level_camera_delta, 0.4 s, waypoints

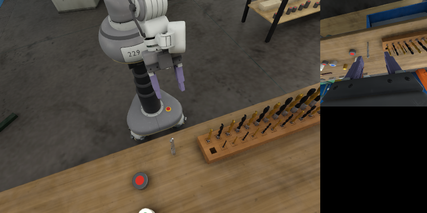R -20 384 322, 13 90 -41, 95 0 30, 61. Camera 603, -10 82 56, 99 12 0

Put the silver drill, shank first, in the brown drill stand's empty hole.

R489549400492500498497
